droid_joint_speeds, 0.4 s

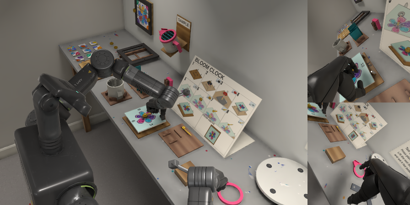R joints 110 76 -88 124 86 -67 26, 437 -267 132, 0 0 -100, 91 42 0, 61, tips 15 -5 125, 15 99 125, 6 43 74, -10 41 65, -21 39 59. L joints 120 20 -124 85 93 -99 144, 541 208 65, 0 2 -100, -4 -100 -2, 13, tips 17 -27 106, 17 -67 108, 6 -43 73, -10 -42 62, -22 -39 58. Torso joints 220. Base. Camera -8 -670 979, 40 67 -63, 86 -51 0

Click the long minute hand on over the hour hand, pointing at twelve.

[0.00, 0.00, 0.00, 0.00, 0.00, 0.00, 0.00, 0.36, 0.000, 0.000, 0.000, 0.000, 0.000, 0.000, 0.000, 0.000, 0.000, 0.000, 0.000, 0.000, 0.000, 0.000, 0.000, -0.07, -0.07, 0.09, 0.06, -0.60, 0.59, -1.00, 0.86, 0.000, 0.000, 0.000, 0.000, 0.000, 0.000, 0.000, 0.000, 0.000, 0.000, 0.000, 0.004, 0.000, 0.000, 0.000, 0.000, 0.000, 0.000, 0.000]
